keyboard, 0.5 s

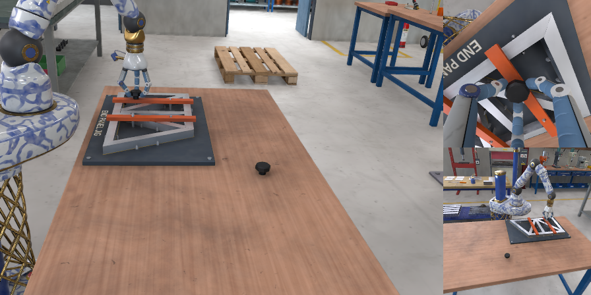R -276 528 1573, 0 100 1, 84 0 55, 36, tips 0 -26 145, 23 12 146, -22 14 145. Base. Camera 604, 2 42 91, 100 -6 0

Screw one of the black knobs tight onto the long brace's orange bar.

> e62 x15 index -1 1 0
